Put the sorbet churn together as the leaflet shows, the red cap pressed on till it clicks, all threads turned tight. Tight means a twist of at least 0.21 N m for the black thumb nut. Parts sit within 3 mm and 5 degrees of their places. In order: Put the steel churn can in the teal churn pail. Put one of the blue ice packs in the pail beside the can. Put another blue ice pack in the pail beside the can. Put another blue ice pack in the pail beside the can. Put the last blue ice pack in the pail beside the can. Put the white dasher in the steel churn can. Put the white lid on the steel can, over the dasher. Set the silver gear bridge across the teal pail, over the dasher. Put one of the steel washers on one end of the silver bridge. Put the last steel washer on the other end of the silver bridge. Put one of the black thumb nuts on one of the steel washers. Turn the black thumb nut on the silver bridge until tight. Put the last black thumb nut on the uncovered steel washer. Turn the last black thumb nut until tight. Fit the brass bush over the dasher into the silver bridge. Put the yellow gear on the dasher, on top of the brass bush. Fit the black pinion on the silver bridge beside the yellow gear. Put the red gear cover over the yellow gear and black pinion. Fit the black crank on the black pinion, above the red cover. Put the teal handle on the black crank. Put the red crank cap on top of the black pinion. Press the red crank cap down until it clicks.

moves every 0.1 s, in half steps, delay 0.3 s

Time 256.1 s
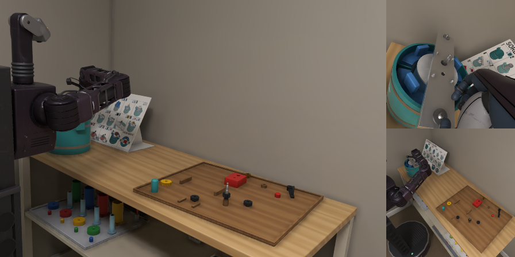C513 R376581668489599491467505594020t514517592i514563594m505536564r491534555l482532550e432541599

Rt498484501i504508501m501541516
Ri503504500m501524502
hold
hold
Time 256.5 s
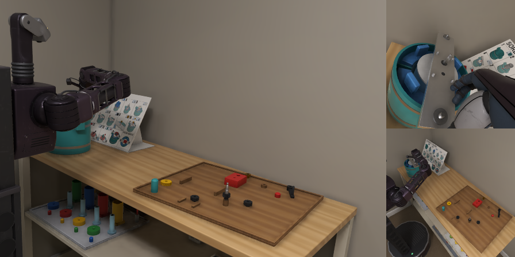C513 R376581668489599491467505594080t515492604i519588605m505580606r491534555l482532550e432541599

hold
R516488499500506500500t500511501i500486501m500488500
R541480498500512498500t500516501
R582490495501524494500i500487500m500488500
R615510496502534492500t500511500i500490500m500488500e562486465
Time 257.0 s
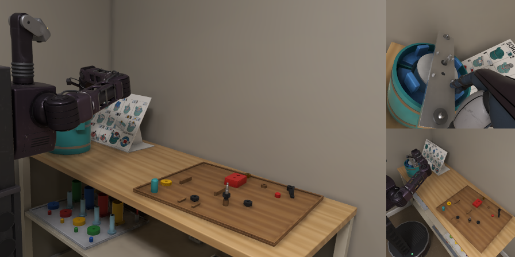C513 R376581668489599491467505594080t513490603i520589604m505589605r491534555l482532550e433541599

R637522496502540492500t500502500i500499500m500498500e569492460
R642524495502542492500t500508500i500496500m500495500r500500499l500501499e565494458
R642524493500542492500t500505500i500496500m500495500r501500500l500501500
R642526491502542492500m500495500
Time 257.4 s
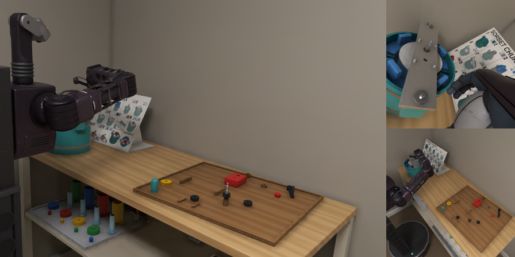C513 R393581668491599494485505599053t513507604i520572605m505573605r491534555l482532550e444539593

R641526486502542492500t500499500i500499500m500499500r500500501l500500501
R642526482502542492500t500505500i500498500m500498500r500500499l500499500
R639526474502544492500t500499500i501500500m500499500r499500500e545506458
R637526467501544494500t500504500i500497500m500497500r500500499e544504453
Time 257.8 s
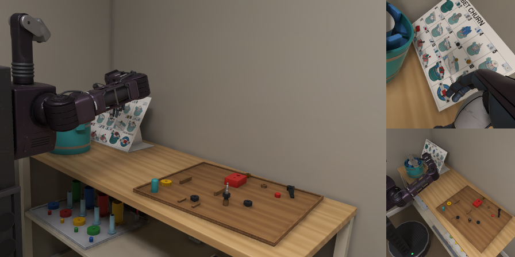C513 R422586667495600497513504599044t513512605i520568605m505568605r492534555l482533550e455540584

R634524459503544494500t500499500i500499500m500499500r500500501e544506449
R633526452501542496500e542514449
R633526446501542496500e538512448
R630524439500542498500
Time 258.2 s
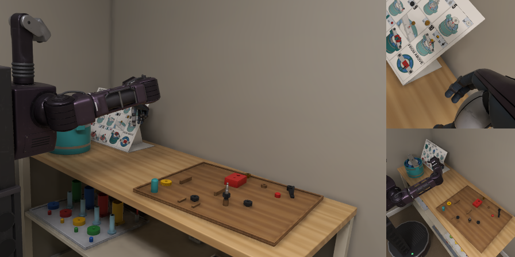C513 R450591662498600499541502591041t513513605i520566605m505567605r492534555l482532550e464541575

R625524432500544498500
R620524427500542498500
R617524423500542498500e529514446
R616524416500542498500e525508444
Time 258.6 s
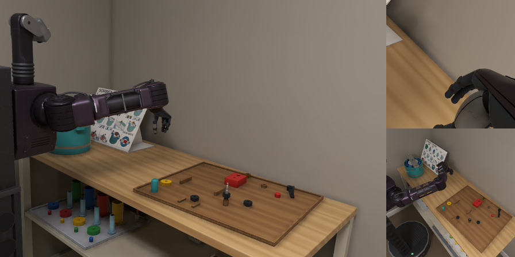C513 R476596651499600500565501576041t513513605i520566605m505567605r492534556l482532550e472544564

R611524409498542498500
R608526405498542500500
R601526399498542500500
R598524395500542500500
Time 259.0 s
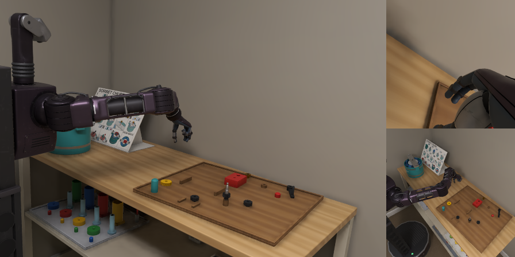C513 R500601635500600501584500554041t513512605i520566605m505567605r492534556l482532550e477547553

R591524389500542498500e513510441
R587524384500542498500e511508443
R580522383500542498500
R572524377498542500500
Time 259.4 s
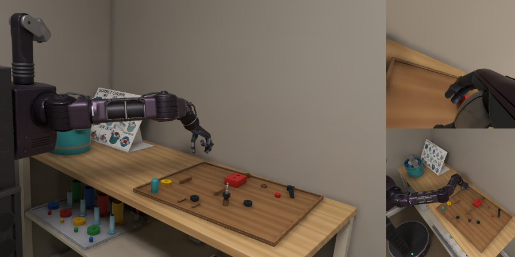C513 R520606616499600500596501528041t513512605i520566605m505567605r492534556l482532550e481550542

R567524374498542500500
R563524372498540500500
R562522369500540500500
R562522369500540500500e500510459
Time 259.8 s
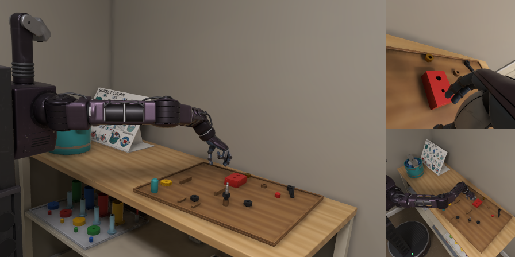C513 R536611592500600500600500500041t513512605i520566605m505567605r492534556l482532550e482553531

R559522373500540498500e502510470
R555522384498536498500e499510484
R541524412498528498500
R525524442500518500500
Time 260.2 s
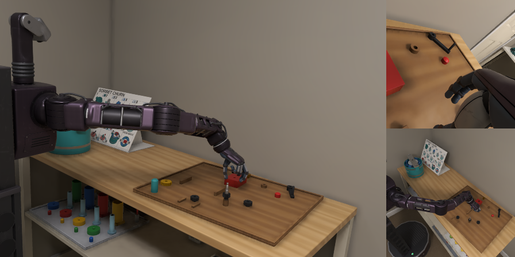C513 R549616567499600500596501473041t513512605i520566605m505567605r492534556l482532550e482555522

R512518472
hold
hold
R496498501
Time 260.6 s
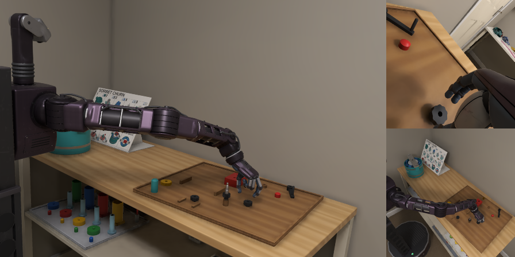C513 R556621551500600501590501457041t513512605i520566605m505567605r492534556l482532550e482558522

hold
hold
R498512502
R497526504
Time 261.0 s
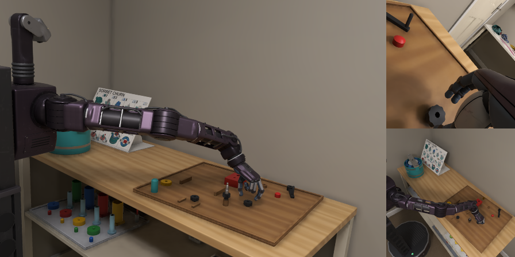C513 R557622550500600500590500457041t513512605i520566605m505567605r492534556l482532550e482558522

R497534504
R498530502
R498518500
hold
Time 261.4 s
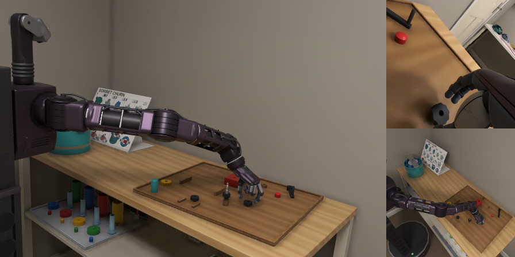C513 R557626551500600501590500457041t513512605i520566605m505567605r492534556l482532550e482560524

hold
hold
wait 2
R496496499
hold
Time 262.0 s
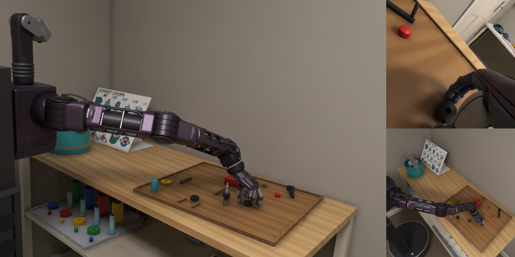C513 R557629551500600500590500457041t513512605i520566605m505567605r492534556l482532550e482561525

hold
R496498501
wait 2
Rt500505500i500495500m500495500
hold
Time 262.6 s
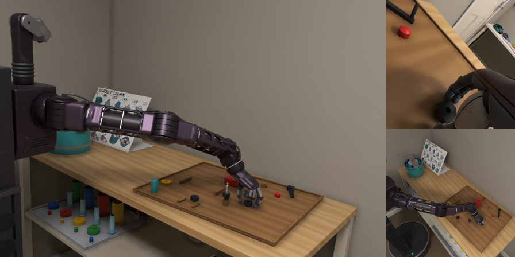C513 R557629551500600500590500457041t513512605i520566605m505567605r492534556l482532550e482561524

Ri500495500m500495500
Rt500504500i500494500m500495500
Rt500504500i500494500m500495500
Rt500504500i500494500m500495500
